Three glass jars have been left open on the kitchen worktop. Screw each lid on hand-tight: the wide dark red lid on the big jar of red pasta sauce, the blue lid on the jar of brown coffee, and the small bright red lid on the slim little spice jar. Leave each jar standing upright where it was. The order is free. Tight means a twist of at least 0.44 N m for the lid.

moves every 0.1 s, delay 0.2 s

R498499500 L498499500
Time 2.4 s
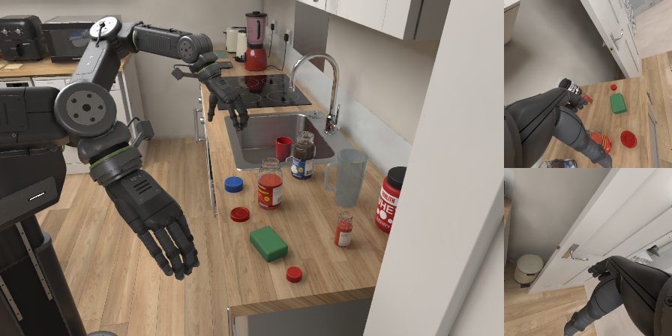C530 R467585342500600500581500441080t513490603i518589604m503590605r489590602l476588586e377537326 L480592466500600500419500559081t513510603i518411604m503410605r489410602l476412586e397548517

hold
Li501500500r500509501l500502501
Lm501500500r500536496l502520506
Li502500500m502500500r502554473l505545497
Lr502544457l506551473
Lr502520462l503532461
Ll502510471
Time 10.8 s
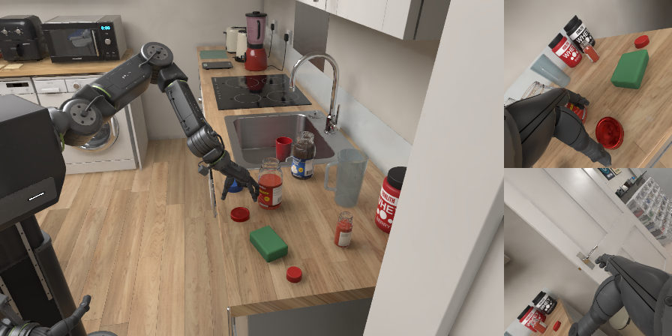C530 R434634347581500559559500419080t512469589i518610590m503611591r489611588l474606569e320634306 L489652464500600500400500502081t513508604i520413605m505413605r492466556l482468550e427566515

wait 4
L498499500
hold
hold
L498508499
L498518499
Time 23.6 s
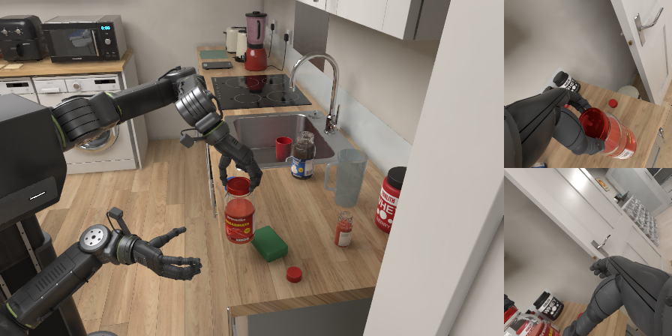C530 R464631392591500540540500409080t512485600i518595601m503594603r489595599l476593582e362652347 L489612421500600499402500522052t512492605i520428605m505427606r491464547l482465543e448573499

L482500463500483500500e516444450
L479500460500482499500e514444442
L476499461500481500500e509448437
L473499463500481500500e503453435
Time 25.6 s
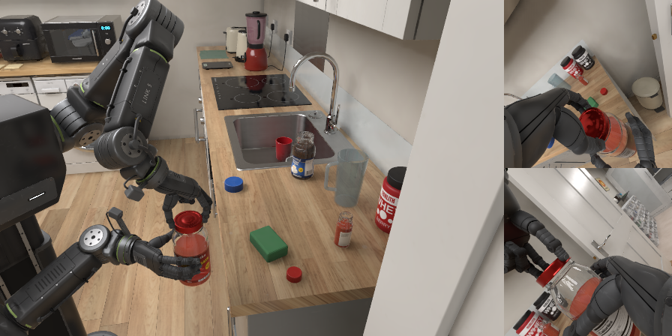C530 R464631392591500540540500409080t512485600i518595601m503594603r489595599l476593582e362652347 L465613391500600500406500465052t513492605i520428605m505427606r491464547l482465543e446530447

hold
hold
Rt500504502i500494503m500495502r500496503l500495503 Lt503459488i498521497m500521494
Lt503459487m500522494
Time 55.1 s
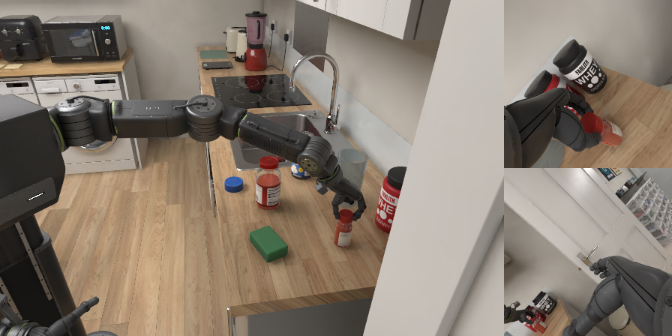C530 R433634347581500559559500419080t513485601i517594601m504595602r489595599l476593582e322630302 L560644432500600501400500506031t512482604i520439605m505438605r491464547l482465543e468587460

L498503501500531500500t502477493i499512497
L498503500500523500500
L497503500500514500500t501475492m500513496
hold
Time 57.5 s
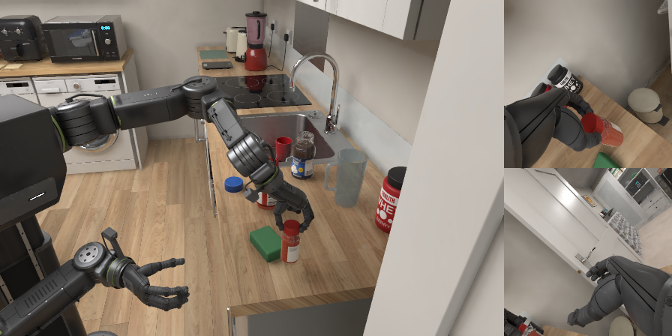C530 R466636378598500519519500402065t513501605i517579606m504579605r489579602l477580590e364651345 L516629402501600499400501497031t512482604i519439605m506438605r491464547l482465543e464575472

R523499509500509500500e531482521 L445485463501480501500e494438443
R510499503 L444485466501480500500e486436439
L443486471501480500500e480442440
L444488476501481500500e477451444
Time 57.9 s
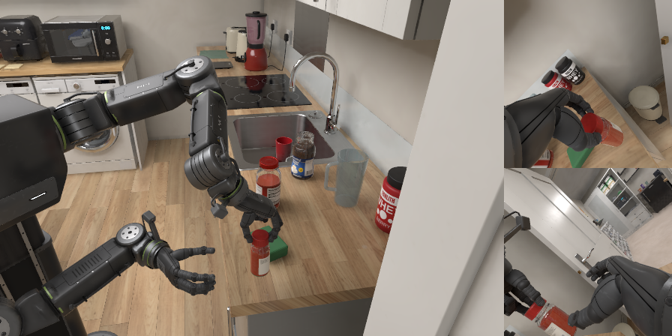C530 R476636383600500507507500400066t512500604i517578606m504579605r489579602l477580590e376644354 L497625389500600499403500474031t512482604i520439605m505438605r491464547l482465543e463556455

L450492484501483501500e477463454
L459495490501486501500e481474465
L473497496501491501500e487485478
L486498498
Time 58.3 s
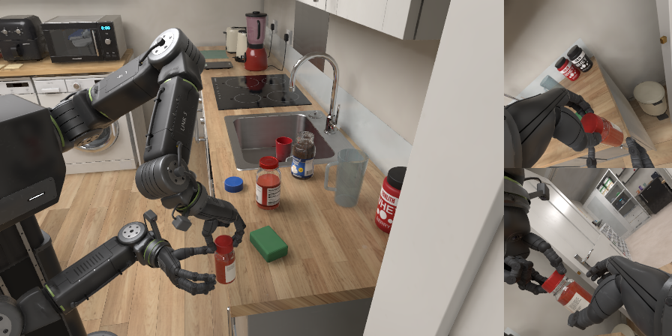C530 R476636383600500507507500400066t512500604i517578606m504579605r489579602l477580590e377644355 L482622383500600500410500457031t512482604i520439605m505438605r491464547l482465543e457544442

R499499500
hold
hold
hold
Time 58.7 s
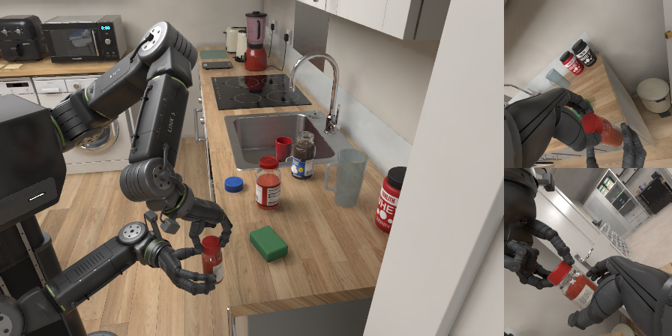C530 R476636383600500507507500400066t512500604i517578606m504579605r489579602l477580590e377644355 L477622383500600500412500452031t512482604i520439605m505438605r491464547l482465543e454540437

Rt500504500m500497500r500497500l500498501 Lt502473491i498514496m500514495
Rt500507500i500497499m500495500r500494500l500496502 Lt504465486i498518495m500518494
Rm500495500l500496502 Lt504464485m500518493
Rt500506500i501497499m500495500r500495500l500496501 Lt504463484i498520494m500520493
Rt500506500i501494500m500495500r500495500l500495500
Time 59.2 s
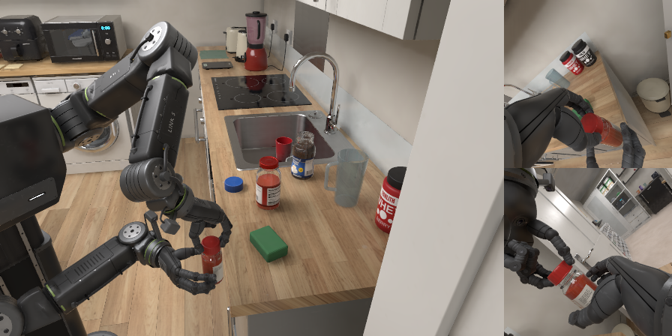C530 R476636383600500507507500400061t512503604i517578606m504576605r489576602l477578591e377644355 L477622383500600500412500452031t512482604i519440605m505438605r491464547l482465543e454540437

Rt500506500i500493500m500495500r500495500l500496500
Rt500505500i500493500m500495500r500495500l499499499
Rt500504500i500494500m500495500r500495500l499501499
Rt500504500i500495500m500495500r500495500l499503498
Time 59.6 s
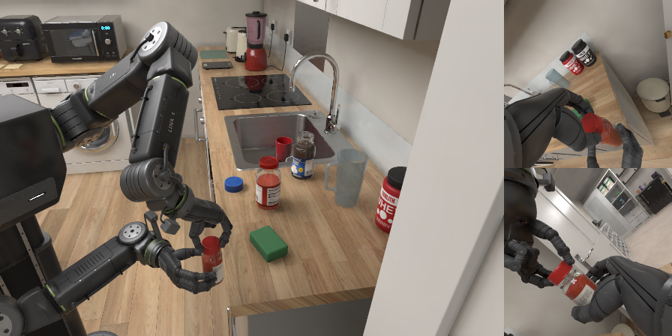C530 R476636383600500507507500400046t513511604i518570605m504569605r489569602l478569593e377644355 L477622383500600500412500452031t512482604i520440605m507438605r491464547l482465543e454540437

Ri500495500m500495500r500495500l499503498
Rt500499500i500495500m500495500r500495500l499503498
Rt500508499i500497500m500499499r500499500l499507498
Rt501524495i500491499m500496499r500498500
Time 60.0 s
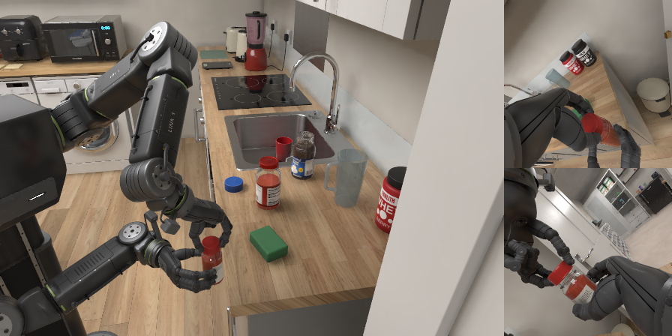C530 R476636383600500507507500400039t513513604i518565605m504565605r489564602l478568593e377644355 L477622383500600500412500452031t512482604i520440605m507438605r491464547l482465543e454540437

Rt503537488i499484496m500493498r500497499l499505499
R499499499500499500500t504538486i499481495m500491497r500495499 L498499500500502500500t506462484
R499499499500494500500t504538485i499479494m500488496 L498499500500510500500e497495504
R499499498501489500500t504537486r501494499 L498499500500520500500
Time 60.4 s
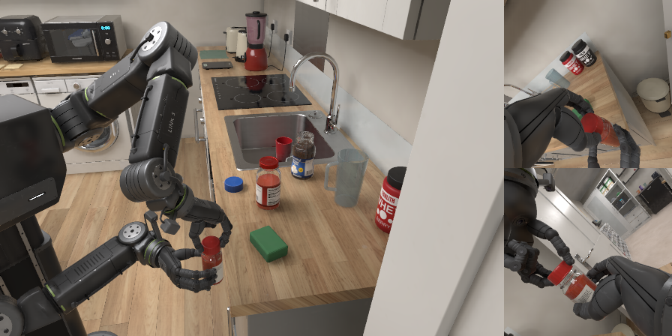C530 R476636383600500507507500400036t513515604i518564605m504564605r489564602l477572593e377644355 L477622383500600500412500452031t512482604i520440605m507438605r491464547l482465543e454540437

R498499497501483500500m500488497e495496466 L498498500500530500500
R499498496500479500500 L497498500500537500500
R499498496500477500500 L497499500500541500500
R500499496500476500500 L498499500499543500500e513521547
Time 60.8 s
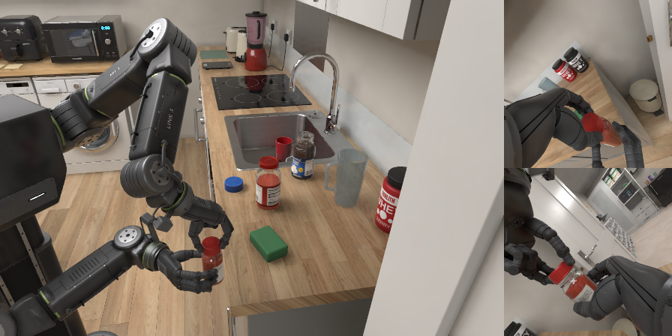C530 R476636383599500517517500401035t513515604i517563605m503564605r489564602l477573592e375644349 L477622383500600501405500469031t515482605i520440605m507438605r491464547l482465543e453539440

R500499496500476500500 L498499501499543500500t501462483e518536554
R500499496500476500500 L498499501499543500500e519547556
R500499497500476500500 L498499502499542499500e514549553
R500499496500475500500e499479465 L498499502499542499500e508547547
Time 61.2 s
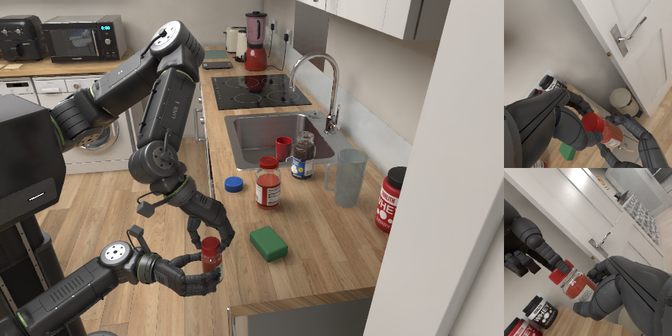C530 R476636383590500543543500410035t513515604i517563605m503563605r490563602l477574592e373641336 L477622382499600501402499518030t515482605i520440605m506438605r491464547l482465543e457544455

R500498496500475500500e501477467 L498498501499543500500
R501498496500475500500e501479472 L498498501500543500500e500534533
R501499496500476500500e500484480 L499498501499543500500
R501499496500476500500e498491488 L499499502499543500500
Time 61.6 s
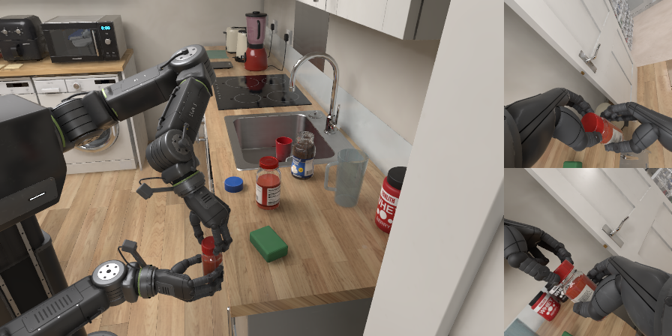C530 R476636383575500566566500425035t513515604i517563605m503563605r490563602l477574592e371636324 L476622383500600501422500563030t513482604i520440605m506438606r491464547l482465543e461559471

R502498497500476500500t503538485 L499499501499543500500
R502499497500476501500 L499499501499543500500
R502499497500476501500 L499499500499542500500
R502500497500476501500 L499499500499542500500
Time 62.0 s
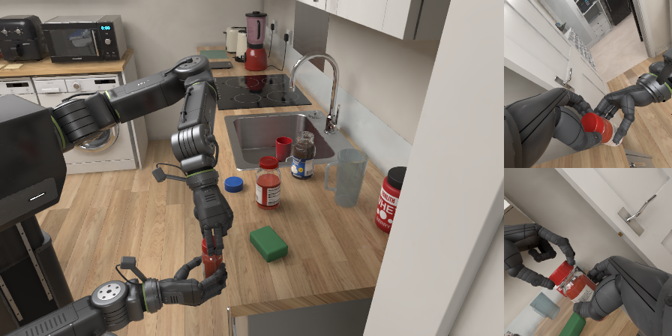C530 R477636383550500587587499450035t512515604i517563605m503563605r490563602l477574592e370633320 L476622383500600501469499595030t513482604i520440605m506438606r491464547l482465543e460567479

R501500497500476500500 L499499500500543500500
R501500498500476500500 L498499500500543500500m498521492
R501499498500476500500 L498499500500543500500
R502499499500477500500 L498499500500542500500e510507474
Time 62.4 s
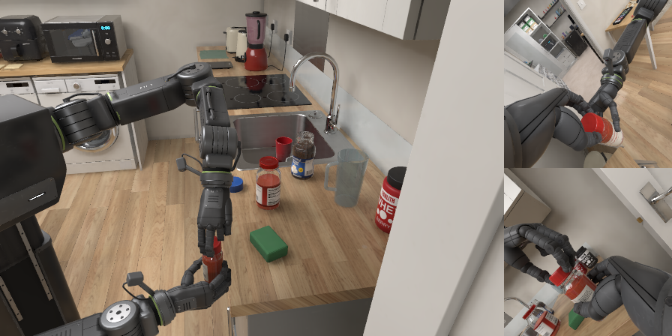C530 R477636383524500597597500476035t512515604i517563605m503563605r490563602l477574592e373636326 L477622383501600500518500598030t513482604i520440605m506438606r491464547l482465543e462571476

R501498499500479500500 L498499500500539500500e509502472
R501498499500481500500 L498498501500534500500
R500498499500487500500 L498498501500523500500t495463484m501517493
R499498499 Lt491463484
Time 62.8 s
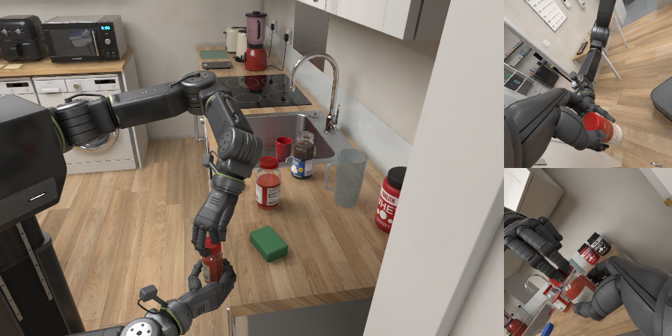C530 R477636383501500600600500499035t512515605i517563605m503563605r490563602l477574592e379632330 L477622383500600500557500582029t520482604i519440605m504440605r491464547l482465543e465573470

hold
Lt488463483i499521493
L498499500
Lt487463483
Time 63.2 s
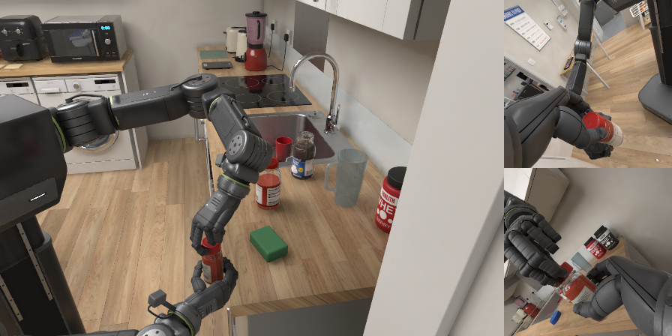C530 R477635383491500600600500509035t512515605i517563605m503563605r490563602l477574592e384629332 L477622384500600499572501570028t523481604i519439605m503441605r491464547l482465543e466573466

L499500500501506500500
L498500501501514500500t486463483i499520494e503497485
L498499501501517500500
Ri500481495m501490498r500496500 L498499501501513499500
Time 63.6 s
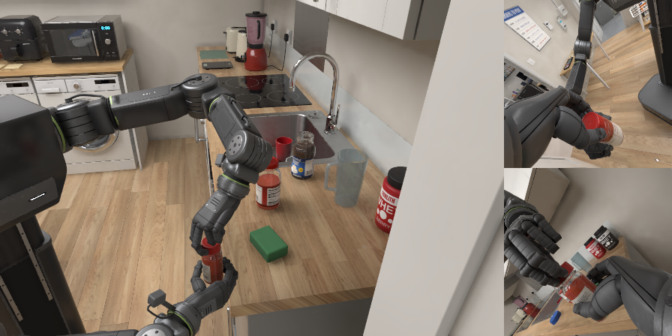C530 R477635383491500600600500509035t512514605i517563605m503563605r490563602l477574592e384629332 L477622383500600499573501568028t522481604i519439605m503441605r491464547l482465543e466573464

Lt489464483m502519492
hold
Rr500494499 L498499501
Rt504534485i500477494m500487497r500493498l500499500
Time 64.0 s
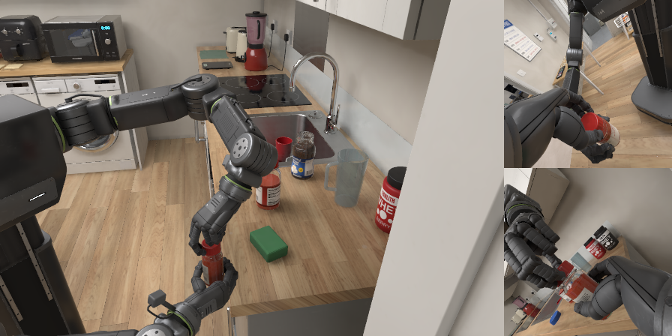C530 R477635382491500600600500509033t512516604i517562605m504563605r490563602l477574592e384629332 L477622383499600499581501558029t517481604i520440605m503439605r491464547l482465543e466572462

Rt503525489i499479494m500491498r500496499l502495501 L498500500t506474492i498511497m499519495
Rr500497500l501495501 Lt511493501i500501500m498507499
Rm500498500l501495501 Lt511504503i500495501m499500500
Ri500481494r500497500 Lt510503502i500495500m499499500
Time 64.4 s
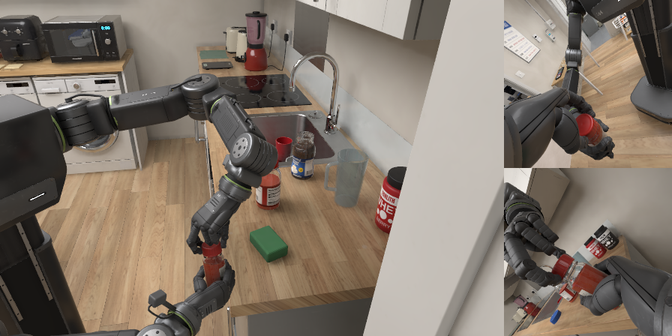C530 R477636383490500600600500510007t512532601i518555603m504549602r490557601l477572592e384629333 L477622383500600499582501557024t493477600i521446605m508435606r491464547l482465543e467572461

Lt508503502i500496500m499499500
Rr500496499l501499500 Lt503503501i500496500m499499500
Lt502507500i500494500m499496499r500501501l500500501
Lt505511500i499489500m499490499
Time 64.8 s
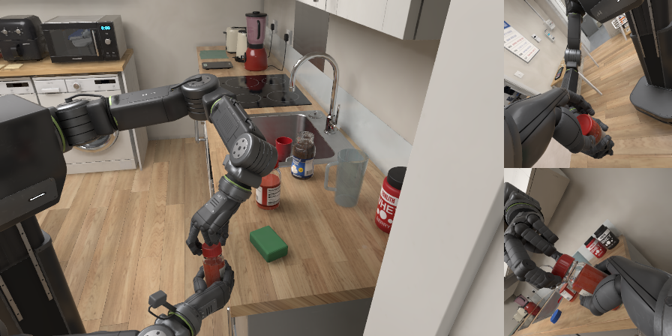C530 R477636382490500599599500510007t512532601i518554603m504549602r490555601l476569593e384629333 L477622384500600500582500557032t503481603i521441605m507433606r491464547l482465543e467572461

Rt503519492i499484495r500499500l501500500 Lt506511501i499489500m499487499r500502505l501502504
Rt502512496i499488497m499501500r500500501 Lt506507501m500494500r500501503l501502505
Rl501501500 Lt504503501m500501500r500501506
Ri499489498m500502501 Lm500505500
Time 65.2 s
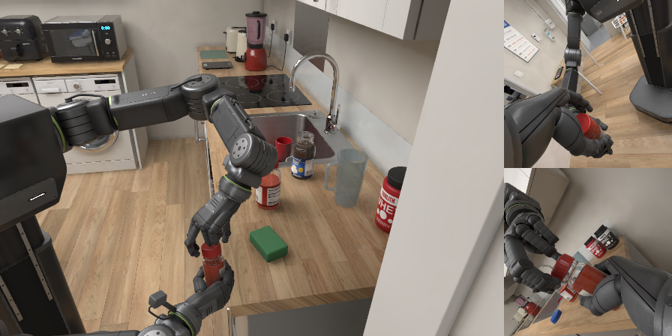C530 R477635382490500599599500510007t512531601i518554603m504548602r490554601l476569593e384629333 L477622384500600500582500557052t508492604i520430605m505423605r491465549l482465544e467572461

Rt503514496r500498500l501501500 L498499500499498500500t502500500m500505500l500500501
L498499500499489500500r500500502l500500501
L498499500500476500500l500500501
L498499500500462500500
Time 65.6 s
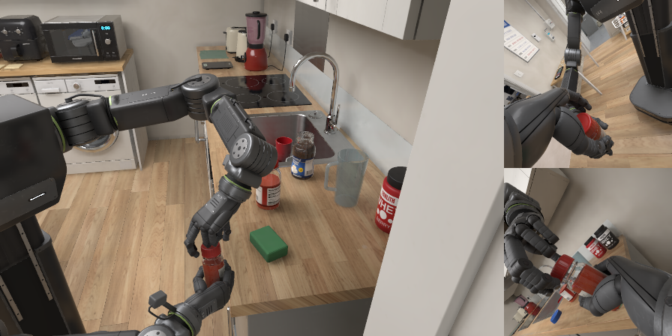C530 R477635382490500599599500510011t512529602i518554604m504550603r490554602l477571593e384629333 L477622384500600500581500558056t512495604i520427605m505426605r491466555l482467548e466572462

Rr500499500l501501500 L498499500500453500500l501500501e490494532
L498499500499455500500
Rt502518493i499486495m500499499r500498500 L498498500499462500500
Rt502521491i499484494m500498498 L499498500499476500500m499503500
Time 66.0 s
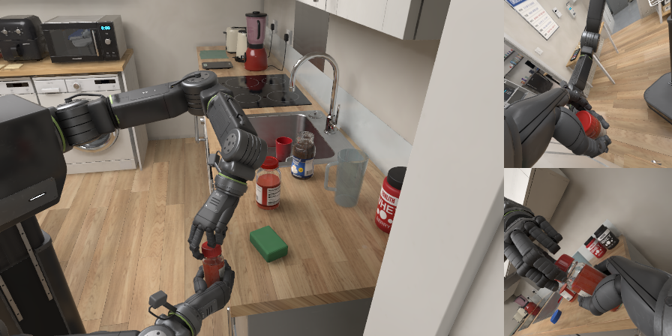C530 R477636382490500599599500510011t513529602i518555604m504550603r490554602l476571593e384629333 L477622384500600501555499583056t513494604i520427605m506425605r491466556l482467549e464572470

Rt502524489i499482493m500497498r500497499 L499498499
Rt501523490i499483494m500498499l502499500 L499499500500496500500m499504500
Lm498505500
Ri500483495
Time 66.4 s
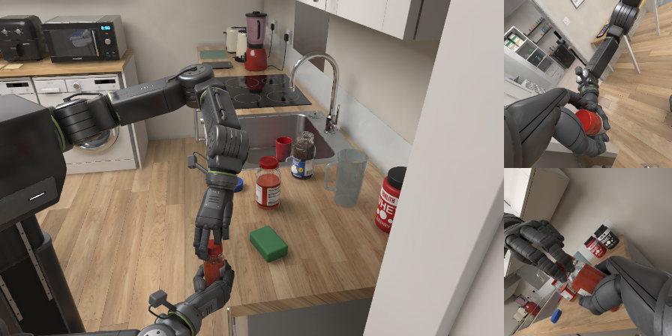C530 R477635382490500599599501510007t514531601i517554603m504548601r489552601l476572593e384628333 L476622384500600500524500597056t513494604i520427605m506424605r491466556l482467550e462570476

Lm499505500
L499499499497500499500t500494500i500505500m500501500
L500498498493499498500t500488500i500511500m500500499
L501498497489499498500t500488500i500512500
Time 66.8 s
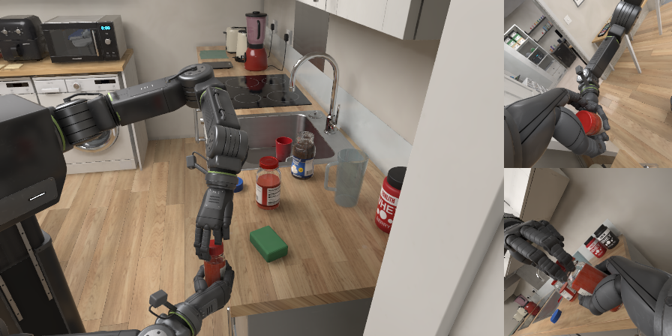C530 R477635383489501599599501510008t513531602i517555604m504548601r490551601l477571593e384628333 L476622384500600500523500597056t513494604i520427605m505426606r491466556l482467550e462570476

L501497497487500498500t500499500i500502500m500501500
Rt501521491i500482494l500499500 L501497498486500498500t500496499i499502499m500505500r500500499l500500499
L501497498486500498500t501484496i498507498m500511499r500500497l500500498
L501497498488500498500t503471491i498514497m500516497
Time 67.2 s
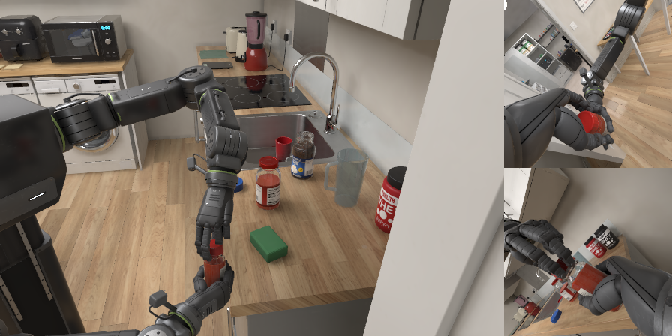C530 R477635382490501599599501510008t513531602i517554604m504548601r490551601l477571593e384628333 L477622382502599488523511597043t513485604i521434606m505426605r491466556l482467550e461573480

Rt501523490i499482494r500498499l500502500 L501497498490500498500t503474491i498515497m500513497l501500498
L500497498493500499500t503473489i498521495m500518495r500500498l501500498
Lt502473489m499518495r500500498
Rt499522491l500501500 Lt502472488i497520495m499518495r500500498l500500498
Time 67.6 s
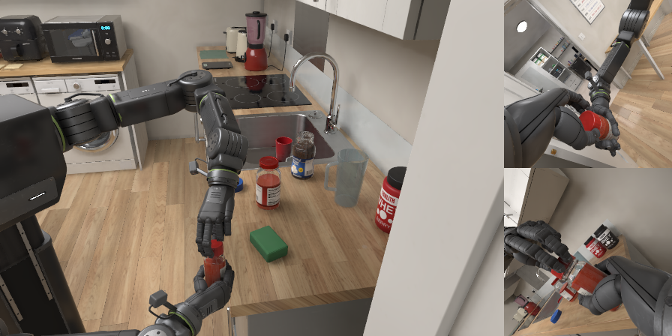C530 R477635382490500599599501510007t514531602i518554603m504548601r490551601l477571593e384628333 L478621381503597476523523595030t514477603i521436605m505432605r491466553l482467548e460576483

Lr500500498l500500498
Lt502470487i497518495r500500498
hold
Lt502472488i497517495m500516495r500499498l500499499
Rl501501500 Lt502474490i497517496m501515496
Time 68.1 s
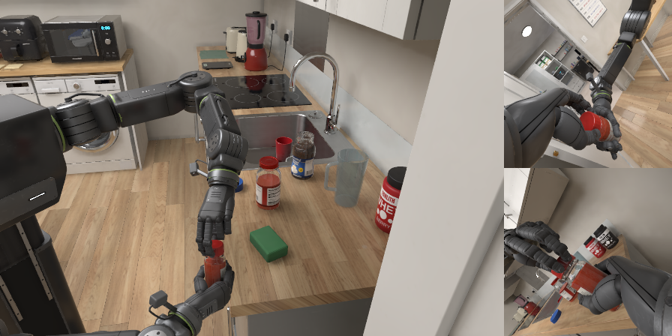C530 R477635382490500599599501510007t514531602i518554603m504548601r490550600l476573592e384628333 L478621381503596473523525594029t514477603i521438605m504434605r492467550l482467545e460577484

Rt499517493i499486496 Lt501475491i497516496l500499499
Rt499506498i500495499r500499500 Lt501476491m500514496r500499499l500499499
Rt500499500i500501500m500501500r500501500l499500500 Li497515496r500499499
Rt500499500m500502500r500502500l500501500 L499498499499500499500t501477492m500513496
Rt500499500i500501500m500503500r500503500l500503499 L499498499t501478492i498514496r500499499
Rt500498500i500502500m500503500r500503500l500504499 Lt501485496i498510498m500509498
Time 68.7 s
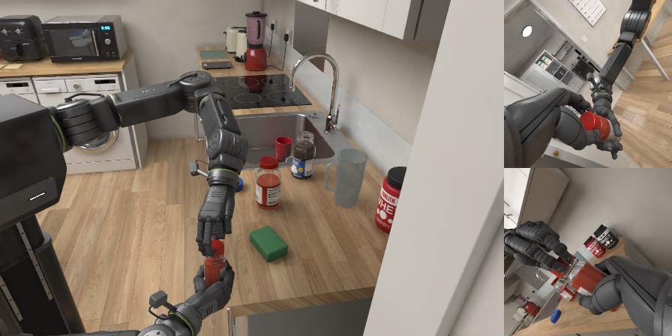C530 R477635382490500599599501510010t514529602i519556604m504548601r490550600l476573592e384628333 L478621381504596473523526594030t513478604i521438605m505433605r492465548l482465543e460577484

Rt499493501i500506501m500508502r500508501l500506498
Rt499484502i500514501m500515503r500515502l500509496
Rt499479502i499518501m500518503r500519502l500513493 Lt502482495
Rt499481501i499515501m500518502r500517501l500510495 Lt502480494
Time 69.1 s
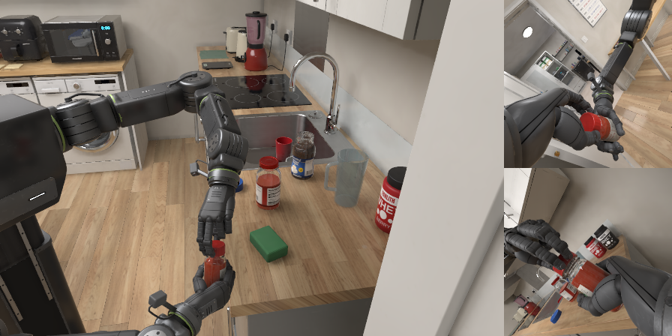C530 R477635382490500599599500510016t514527602i519559604m504552602r490555600l476576591e384628333 L478621381504596472523526594031t512479604i520438605m505434605r492464547l482465543e460577484

Ri499507500m500512501l500506496 Lt503479493i498511498m500510497
Rt500494500i500501500 Lt503478493
Rm500503500l499500500 Lm500511497
Rl500500501 Li499512497
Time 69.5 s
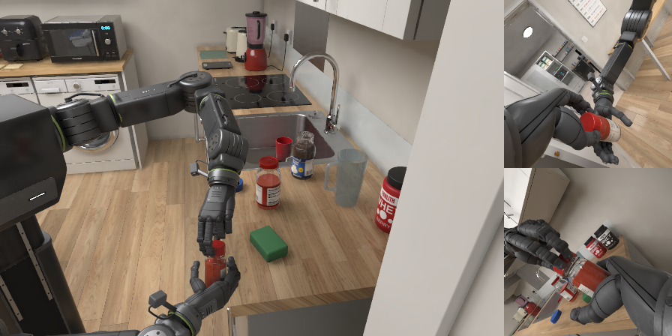C530 R477635382490500599599500510058t513505604i518577605m504574605r489575602l477587586e384628333 L478621381504596472523526594030t512479604i520438605m505434605r492464547l482465543e460577484

Rl500500501
Rl500497502 L497499502504499501500
Rl500496502 L496500503508497502500
Rl500496502 L496501505512496502500e502485492
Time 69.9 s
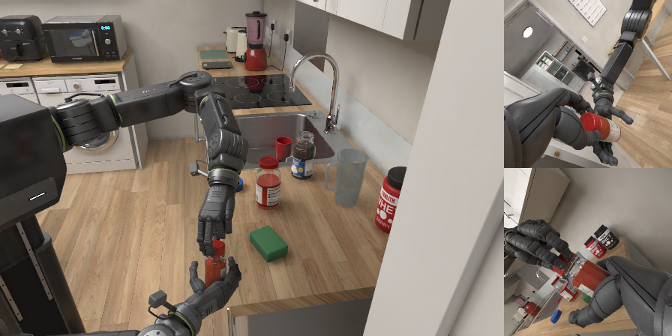C530 R477635382490500599599500510061t513502604i518577605m504576605r489577602l476588586e384628333 L478621381504596472523526594030t513479604i521439605m504434605r492464547l482465543e460577484

Rl500496502 L495501505514495502500t502475491i498513497m501513497e503484489
Rl500496502 L495501505515496502500t503472489i498515496m501514496
L495500505514496503500t503471488
Rl501497501 L496500504511497502500
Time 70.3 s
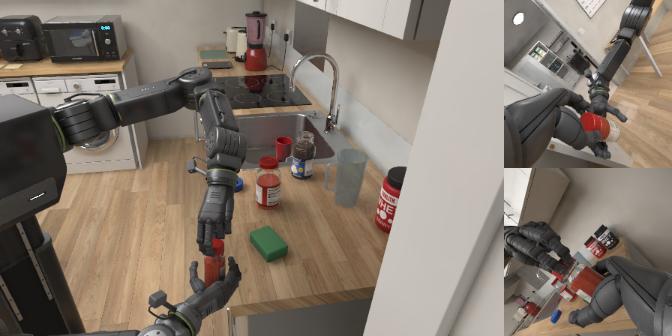C530 R477635382490500599599500510061t513502604i518577605m504576605r489577602l476583588e384629333 L478621383503599484519516597030t513479604i521439605m505434605r492464547l482465543e460573482

L497500503508497501500t503473489i497515496
Lt503474490
Rl500499501 L498499501t503476491i497514497m500513496
Rl500500501 L498499500501500500500t502477492i498513497m500512496
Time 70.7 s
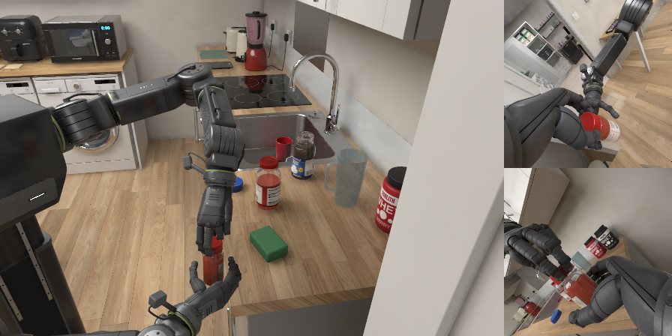C530 R477635382490500599599500510061t513502604i518577605m504576605r489577602l477579590e384629333 L477622385501600498515502599029t513478604i521439605m506434605r492464547l482465543e461570479

Lt502479493i498512497
L498499500t502480493m500511497
hold
Li498511497
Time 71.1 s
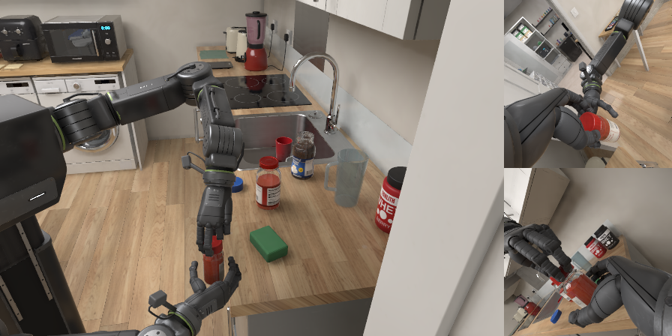C530 R477635382490500599599500510061t513502604i518577605m504576605r489577602l477577591e384629333 L476622385500600500514500599030t513478604i521438605m506434605r492464547l482465543e461569478

Lt503477492i498512497m500512497
Lt503475491i498514497m500513497
R498499501 Lt503474490m500514496
R497499505
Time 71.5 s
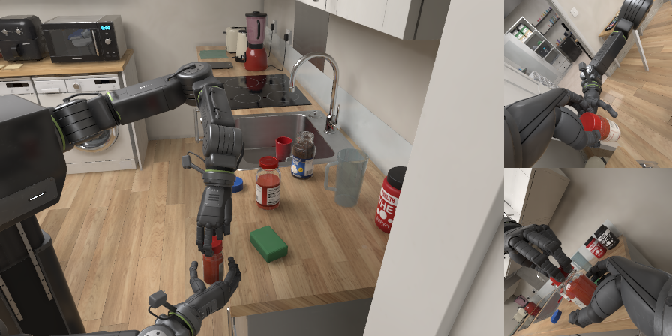C530 R477635382490500599599500510061t513502604i518577605m504576605r489577602l477576591e384629333 L476622385500600500514500599030t513479604i521438605m505434605r492464547l482465543e461569478

R495499511
R494499515 Lm500513496
R494499516 Lt503476491
R495499515
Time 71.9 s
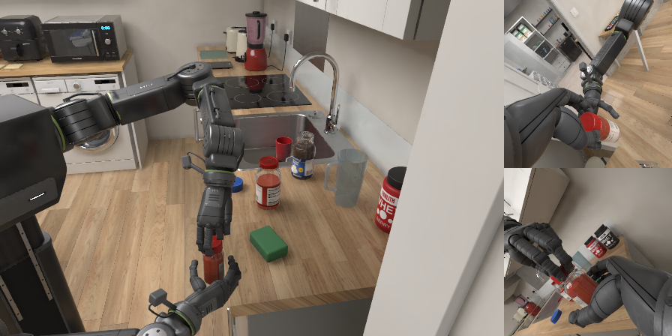C530 R477635384490500599599500510061t513502604i518577605m504576605r489577602l477576591e384629333 L476622385500600500514500599030t513478604i521439605m506434605r492464547l482465543e461569478

R496499513e501500502
R496499511
R496499508
R497499505
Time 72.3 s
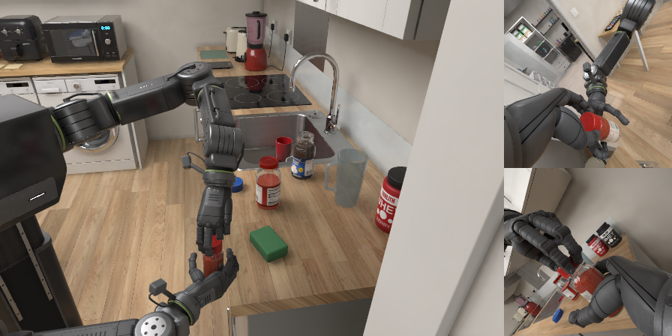C530 R476635390490500599599500510061t513502604i518577605m504576605r489577602l477576591e383630334 L476622385500600500514500599030t513478604i521439606m505434605r492464547l482465543e461569478

R497499503
Rl499503499
Lt503477492i497513497m500512497
Rl499503499
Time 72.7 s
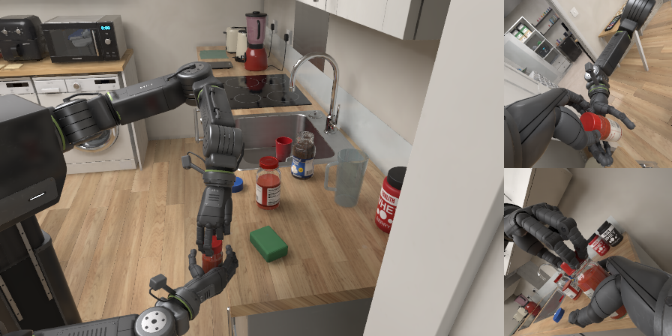C530 R475636391490500599599500510061t513502604i518577605m504576605r489577602l477576591e383631334 L476622385500600500514500599030t513478604i521439606m506434605r492464547l482465543e461569478

hold
Rt502514500i500488500m500488500r500487500l498498501
Rt503526500i501489501m499491502r498488501l497487504
Rt503530498i501484499m499485497r498485498l498485504
